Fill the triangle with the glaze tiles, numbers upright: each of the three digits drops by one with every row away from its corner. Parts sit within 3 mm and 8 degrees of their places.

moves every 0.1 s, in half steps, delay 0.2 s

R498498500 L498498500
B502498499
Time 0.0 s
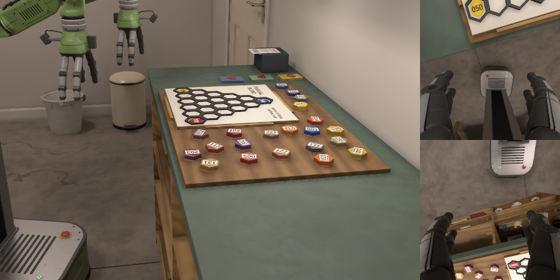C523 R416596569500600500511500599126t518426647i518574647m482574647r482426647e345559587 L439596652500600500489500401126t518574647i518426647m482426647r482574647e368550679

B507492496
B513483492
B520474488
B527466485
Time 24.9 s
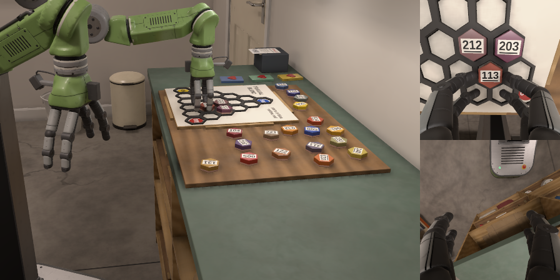C523 R437596473500600500532500595126t518426647i518574647m482574647r482426647e372559505 L496622610500600500516500401046t518531647i518469647m482473646r482527646e419561603

L502468491500498500500m500495501r500505501
L506470479
L517480448500496500500
L528492418500494500500
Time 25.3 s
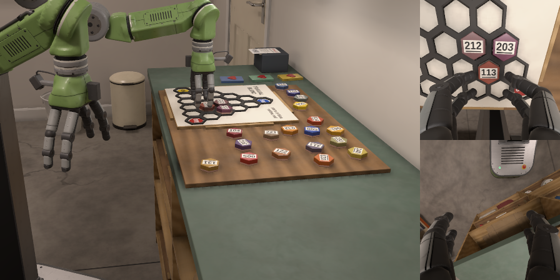C523 R437596473500600500532500595126t518426647i518574647m482574647r482426647e372559505 L496617609500600500517500401051t518534647i518467647m482467647r482533647e419560603

L537498394500492500500
L542498383500490500500
L543498378498490498500
L543498378498490498500
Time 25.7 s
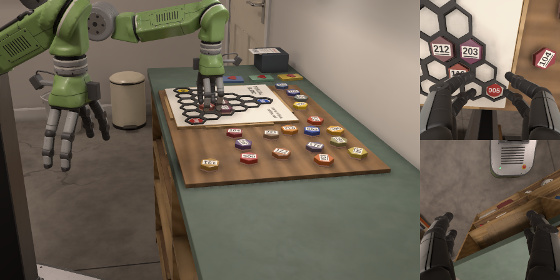C523 R437596473500600500532500595126t518426647i518574647m482574647r482426647e372559505 L503616591499600501522501402051t518534647i518467647m482466647r482534647e426559599

L543500378498490498500
L541502381498490498500
L539508391498492498500
L534512406500494498500
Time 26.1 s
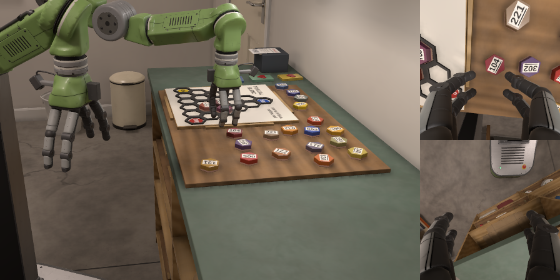C523 R437596473500600500532500595126t518426647i518574647m482574647r482426647e372559505 L513616565499600501529501404051t518534647i518467647m482466647r482534647e438556589

L521516437498494498500
L510516468
L502512489
L500506500
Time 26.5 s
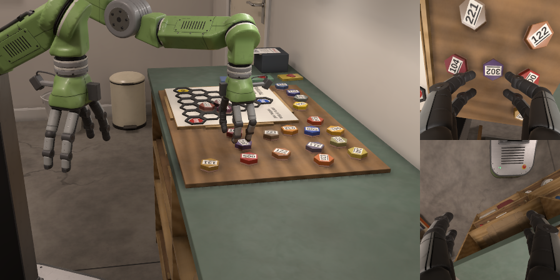C523 R437596473500600500532500595126t518426647i518574647m482574647r482426647e372559505 L519619547499600501533501406051t518534647i518467647m482466647r482534647e448552579

L498502502500500498500
hold
hold
L500514502t500497500i500503500m500503500r500497500
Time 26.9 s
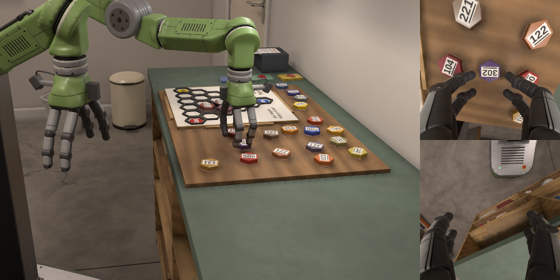C523 R437596473500600500532500595126t518426647i518574647m482574647r482426647e372559505 L519620546500600500533500406051t518534647i518467647m482466647r482534647e449552578

L501526504i500505499m500505499r500495499
L499524506t500498500i500502500m500502500r500498500
L499512504t500495500i500505500m500505500r500495500
L498506502t500495500m500504500r500496500
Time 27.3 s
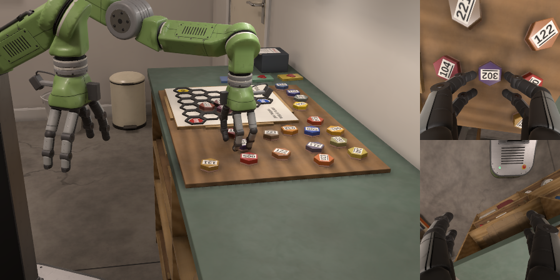C523 R437596473500600500532500595126t518426647i518574647m482574647r482426647e372559505 L519624547500600500534500406046t518531647i518469646m482469646r482531646e449553578

L498498500t500495500i500504500m500505500r500495500
L498486500t500499500
L498476500t500498499i500505499m500504499r500496499
L499464504500494500500t500496499i500507499m500505499r500495499
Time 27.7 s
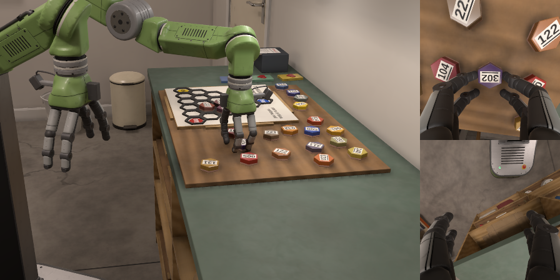C523 R437596473500600500532500595126t518426647i518574647m482574647r482426647e372559505 L519625547500600500534500406040t518527647i518472647m482473647r482527646e449553578

L498458513500484500500
L501460528500460500500
L504470542500438500500
L505482552500422500500
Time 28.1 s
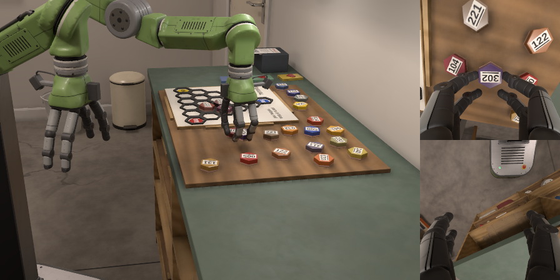C523 R437596473500600500532500595126t518426647i518574647m482574647r482426647e372559505 L520618549500600500542500409039t518527647i518473647m482478646r482522646e448552579

L509492559500414502500
L510500563500410502500
L512500565500410500500
L512500567500410500500
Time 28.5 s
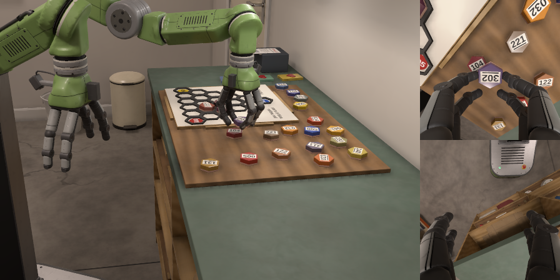C523 R437596473500600500532500595126t518426647i518574647m482574647r482426647e372559505 L521615560500600500585500447039t518527647i518473647m482479646r482521646e448553584

L513498569502410500500
L511498573502410500500
L511496573500410500500
L510498575500410500500
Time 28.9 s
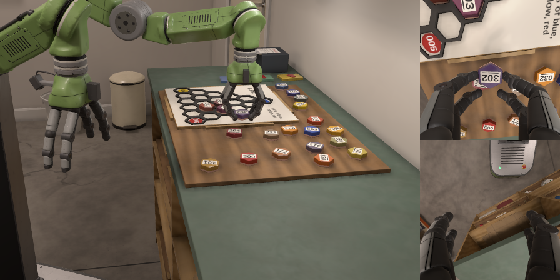C523 R437596473500600500532500595126t518426647i518574647m482574647r482426647e372559505 L524615572500600500600500503039t518527647i518473647m482479646r482521646e449556590

L512498577500410500500
L509500580500410500500
L509496582502408500500
L505498582502410502500
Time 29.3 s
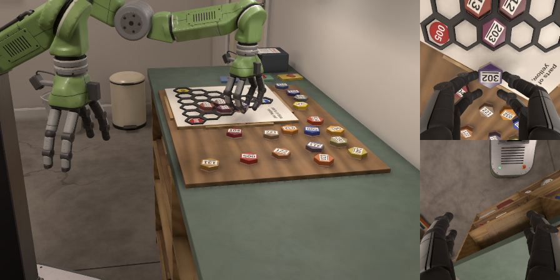C523 R437596473500600500532500595126t518426647i518574647m482574647r482426647e372559505 L527615590500600499571501570039t518527647i518473647m482479646r482521646e450557596

L503500581500412500500
L500502575500418500500
L498504565502430500500
L498504543502452500500
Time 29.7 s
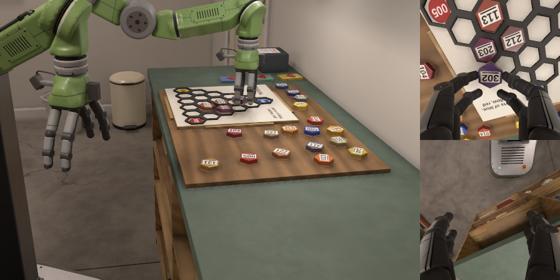C523 R437596473500600500532500595126t518426647i518574647m482574647r482426647e372559505 L529615608500600499514501599039t518527647i518473647m482479646r482521646e452557603

L498504521502476500500
L498506509502490500500
L498506502
L498506498
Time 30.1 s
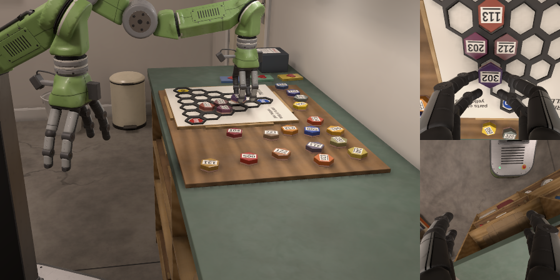C523 R437596473500600500532500595126t518426647i518574647m482574647r482426647e372559505 L529617616500600500483500599039t518527647i518473647m482479646r482521646e452558607

L498504498
hold
hold
hold
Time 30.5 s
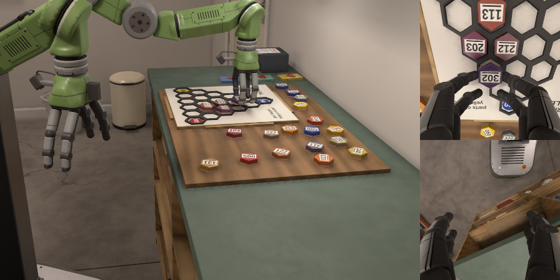C523 R437596473500600500532500595126t518426647i518574647m482574647r482426647e372559505 L529618616500600501482499598039t518527647i518473647m482479646r482521646e452558607

L495510497498502500500
L495520497t500497499i500504499
L496518499t500499500i500501500
L498510500t500501500i500499500m500499500r500501500
L498504498t500501500i500499500m500498500r500502500
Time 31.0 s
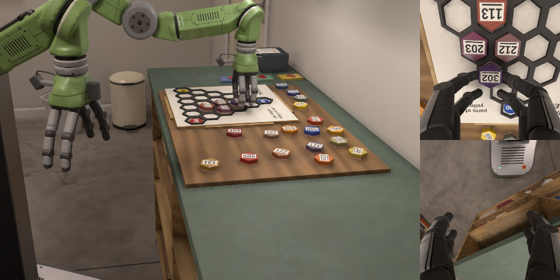C523 R437596473500600500532500595126t518426647i518574647m482574647r482426647e372559505 L528620616500600500483500599039t518527647i518473647m482479646r482521646e452559607

Lt500502500i500498500m500497500r500503500
Lt500503500i500497500m500497500r500503500
Lt500504500i500496500m500496500r500504500
Lt500502500i500498500m500494501r500506501
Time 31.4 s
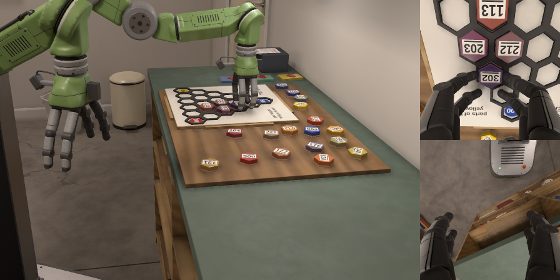C523 R437596473500600500532500595126t518426647i518574647m482574647r482426647e372559505 L528622616500600500483500599041t518529647i518472647m482478646r482522646e452559607

L498496500m500494501r500506501
L498486500t500502500i500497500m500493501r500507501
L498476498
L496468491500504500500i500498500m500496500r500504500
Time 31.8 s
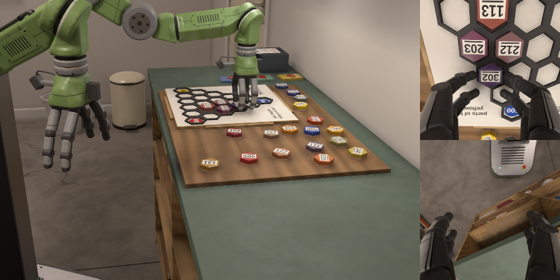C523 R437596473500600500532500595126t518426647i518574647m482574647r482426647e372559505 L528622616500600500483500599048t518532647i518469647m482472646r482528646e452559607

L494468477500510500500
L492478447500524500500
L491492416500538500500
L486498393500548500500
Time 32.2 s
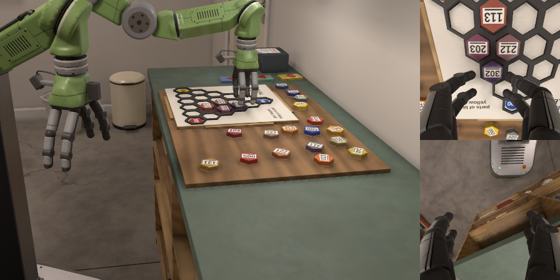C523 R437596473500600500532500595126t518426647i518574647m482574647r482426647e372559505 L528616614500600500487500599052t518534647i518466647m482467647r482533647e451558606

L484498379500554500500
L483500375500556500500
L482504377500556500500
L482510389500552500500
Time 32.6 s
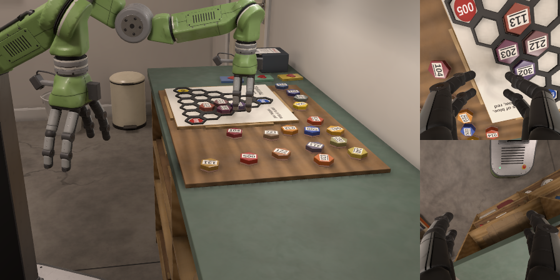C523 R437596473500600500532500595126t518426647i518574647m482574647r482426647e372559505 L526615593500600500520500598052t518534647i518466647m482466647r482534647e449559598

L485512407498544500500
L488516437498530500500
L494516467498516498500
L496512489
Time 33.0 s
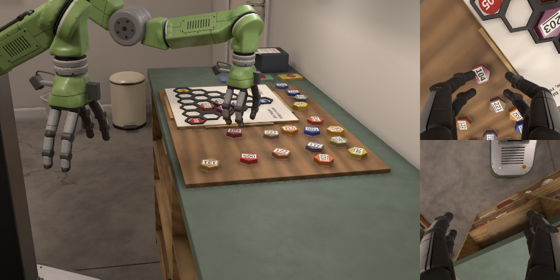C523 R437596473500600500532500595126t518426647i518574647m482574647r482426647e372559505 L523617569500600501555500584052t518534647i518466647m482466647r482534647e448559588

L498506498
L498502502500500500500
hold
hold
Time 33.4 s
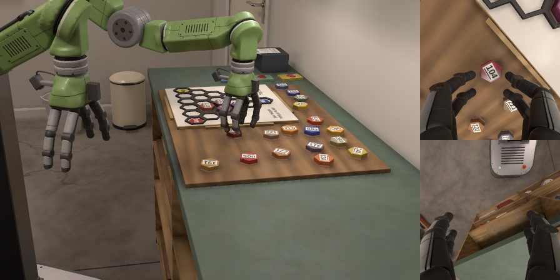C523 R437596473500600500532500595126t518426647i518574647m482574647r482426647e372559505 L522620564500600500560500580052t518534647i518466647m482466647r482534647e448560586

hold
L498512502t500498500i500503500m500502500r500498500
L501526504500502500500t500496499i500506499m500506499r500494499
L498524502t500495500i500505500m500505500r500495500
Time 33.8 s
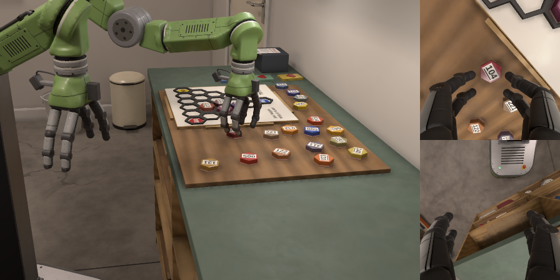C523 R437596473500600500532500595126t518426647i518574647m482574647r482426647e372559505 L522621564500600500561500580052t518534647i518466647m482466647r482534647e448560586

L500512502t500495500i500505500m500505500r500495500
L498504500t500496500i500504500m500504500r500496500
L498498500t500499500i500501500m500501500r500499500
L496488501t500497499i500505499m500504499r500496499
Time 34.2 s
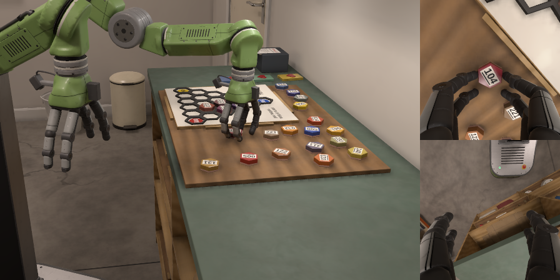C523 R437596473500600500532500595126t518426647i518574647m482574647r482426647e372559505 L523625565500600500561500579041t518529646i518472647m482471646r482529646e448560586

L498476500
L497462505500506500500t500496499i500506499m500504499r500496499
L490458512500516500500m500503500r500497500
L477462529500538500500
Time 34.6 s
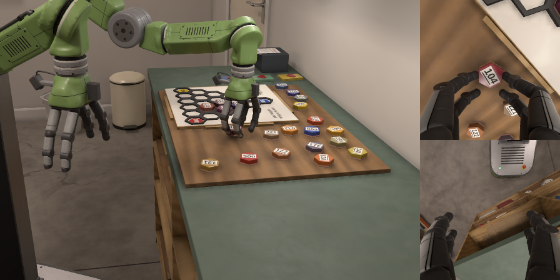C523 R437596473500600500532500595126t518426647i518574647m482574647r482426647e372559505 L522623565500600500561500579039t518528646i518473647m482474646r482526646e448560587

L463470543500558500500
L453482555500574502500
L449492564500584502500
L447500569500588500500
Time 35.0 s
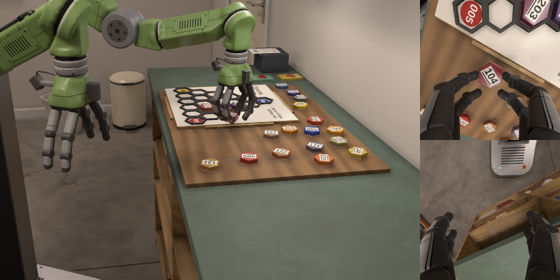C523 R437596473500600500532500595126t518426647i518574647m482574647r482426647e372559505 L517615572501600500583500555039t518528646i518473647m482477646r482523646e443561590

L447502569500586500500
L451504564502580502500
L457504557502570502500
L470506538500546500500
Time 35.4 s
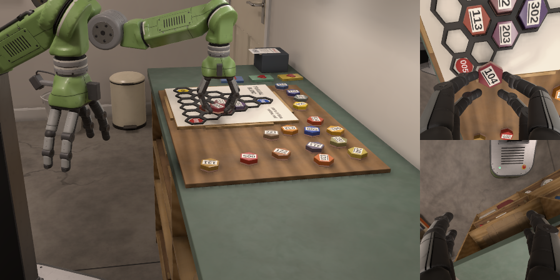C523 R437596473500600500532500595126t518426647i518574647m482574647r482426647e372559505 L506615586501600499600499496039t518528646i518473647m482477646r482523646e432564596

L484506521500526500500
L493508507
L498510502
L500508500
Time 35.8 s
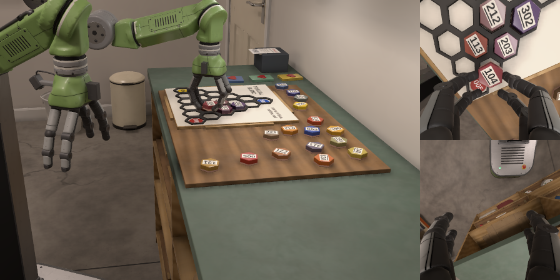C523 R437596473500600500532500595126t518426647i518574647m482574647r482426647e372559505 L501616593500600500594500466039t518528646i518473647m482477646r482523646e425564599

hold
L496500501
hold
hold
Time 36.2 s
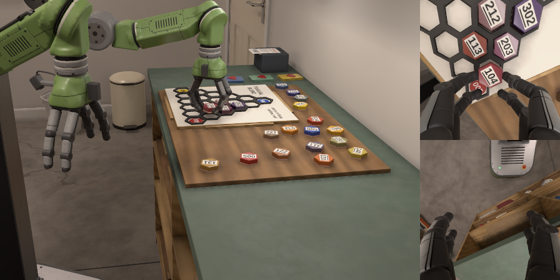C523 R437596473500600500532500595126t518426647i518574647m482574647r482426647e372559505 L501618593500600500594500466039t518528646i518473647m482477646r482523646e425565599

hold
L498510500500502500500
L496522501t500497500i500504499
L496522501500502500500t500499500i500501500
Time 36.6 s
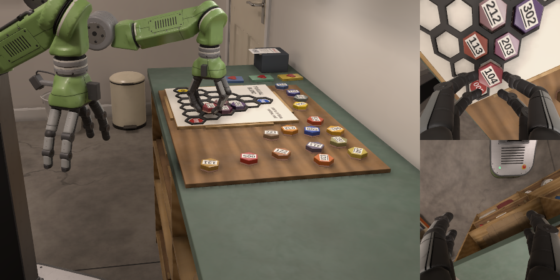C523 R437596473500600500532500595126t518426647i518574647m482574647r482426647e372559505 L501618593500600500594500466039t518528646i518473647m482477646r482523646e425565599

L496512501t500501500i500499500m500499500r500501500
Lt500501500i500498500m500498500r500502500
Lt500502500i500498500m500497500r500503500
Lt500502500i500497500m500497500r500503500
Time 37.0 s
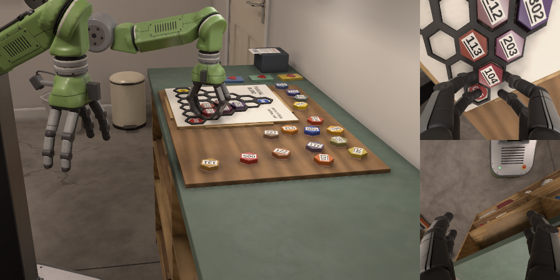C523 R437596473500600500532500595126t518426647i518574647m482574647r482426647e372559505 L501622593500600500594500465041t518529647i518472647m482477646r482523646e424566599

Lt500503500i500497500m500497500r500503500
Lm500497500r500503500
L498496500i500498500m500495501r500505501
L498488500t500502500i500497500m500493501r500507501
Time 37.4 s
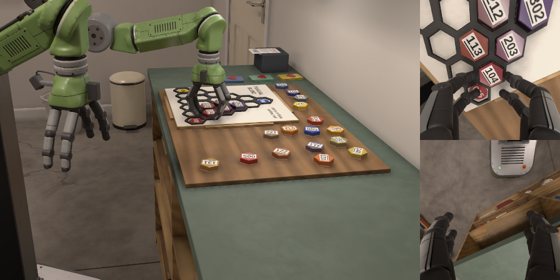C523 R437596473500600500532500595126t518426647i518574647m482574647r482426647e372559505 L501622593500600500594500465046t518532647i518469647m482474646r482526646e424566599

L500476498
L501468492500506500500
L503468481500516500500
L508480456500536500500
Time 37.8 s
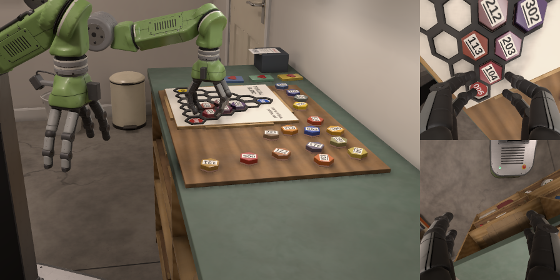C523 R437596473500600500532500595126t518426647i518574647m482574647r482426647e372559505 L501620593500600500594500465050t518533647i518467647m482468647r482532647e424566599

L518490430500556500500
L522498411500572500500
L525498402500580500500
L526498400500584500500
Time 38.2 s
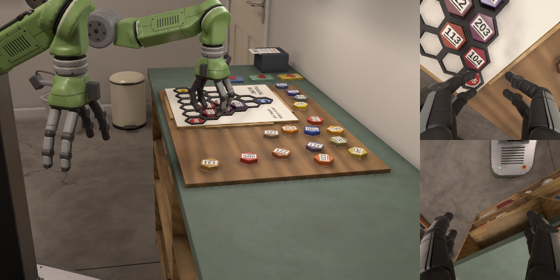C523 R437596473500600500532500595126t518426647i518574647m482574647r482426647e372559505 L504615582500600500578500437051t518534647i518466647m482467647r482533647e428563596

L529498401498584498500
L531498403498584498500
L533498402498584498500
L535500402498582498500
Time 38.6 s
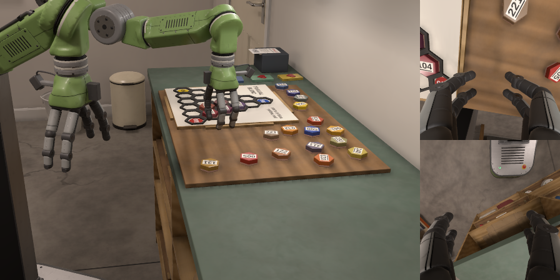C523 R437596473500600500532500595126t518426647i518574647m482574647r482426647e372559505 L510616561499600501527501404051t518534647i518466647m482467647r482533647e436558588

L537504404498582498500
Re502502500 L537508412498576498500e555448443
L531512425498566498500
L519514450498544498500
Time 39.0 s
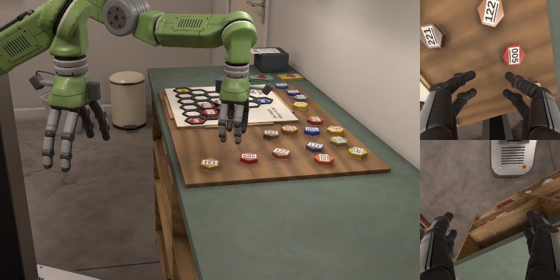C523 R437596473500600500532500595126t518426647i518574647m482574647r482426647e372559505 L516616542499600501475501403051t518534647i518466647m482467647r482533647e448550576

L511514474498524498500
L504512491
L500506500
hold
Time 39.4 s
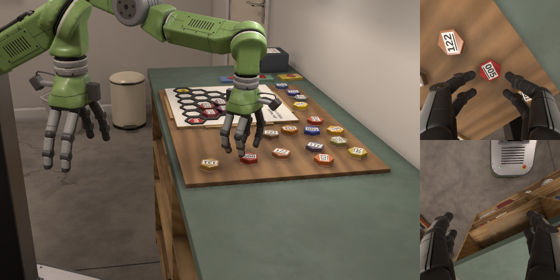C523 R437596473500600500532500595126t518426647i518574647m482574647r482426647e372559505 L522620530499600501442500418051t518534647i518466647m482467647r482533647e456542568

hold
hold
hold
hold
L499498504
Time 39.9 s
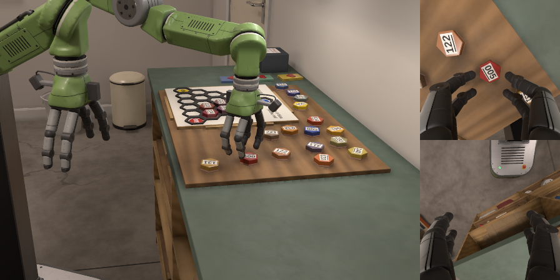C523 R437596473500600500532500595126t518426647i518574647m482574647r482426647e372559505 L522620530500600500442500418051t518534647i518466647m482467647r482533647e456542568

hold
hold
hold
L498512502500502500500t500499500i500502500m500502500r500498500
L498524502t500496499i500506499m500506499r500494499
